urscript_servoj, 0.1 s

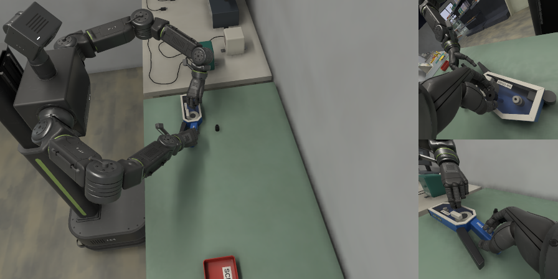R joints -67 128 41 119 -165 9 -50, 484 -99 45, -10 63 -77, 97 22 6, 22, tips 13 22 105, 20 56 105, 6 57 105, -9 33 56, -18 33 50. L joints 93 25 -103 72 133 -72 -82, 526 51 54, 0 1 -100, 47 88 1, 19, tips 12 -22 104, 21 -54 106, 5 -54 106, -9 -34 55, -18 -32 50. Torso joints 610. Base. Camera 538 -912 1080, 2 60 -80, 99 -12 -6
servoj([-1.1722, 2.2357, 0.7161, 2.0791, -2.8852, 0.1556, -0.8668]) # right
rq_move(186) # right
set_thumb([0.013, 0.022, 0.105]) # right
set_index([0.020, 0.056, 0.105]) # right
set_middle([0.006, 0.057, 0.105]) # right
set_ring([-0.009, 0.033, 0.056]) # right
set_little([-0.018, 0.033, 0.050]) # right
servoj([1.6243, 0.4415, -1.7909, 1.2543, 2.3235, -1.2545, -1.4240]) # left
rq_move(194) # left
set_thumb([0.012, -0.022, 0.104]) # left
set_index([0.021, -0.054, 0.106]) # left
set_middle([0.005, -0.054, 0.106]) # left
set_ring([-0.009, -0.034, 0.055]) # left
set_little([-0.018, -0.032, 0.050]) # left
set_torso([0.610])
set_base([0.000, 0.000, 0.0000])

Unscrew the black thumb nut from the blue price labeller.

servoj([-1.1764, 2.2399, 0.7130, 2.0752, -2.8829, 0.1551, -0.8654]) # right
rq_move(185) # right
set_middle([0.004, 0.058, 0.106]) # right
set_ring([-0.009, 0.034, 0.056]) # right
servoj([1.7265, 0.5782, -1.9184, 1.5392, 2.2039, -0.8365, -0.8694]) # left
rq_move(247) # left
set_thumb([0.014, -0.038, 0.100]) # left
set_index([0.019, -0.048, 0.104]) # left
set_middle([0.005, -0.046, 0.103]) # left
set_ring([-0.009, -0.034, 0.052]) # left
set_little([-0.018, -0.033, 0.049]) # left
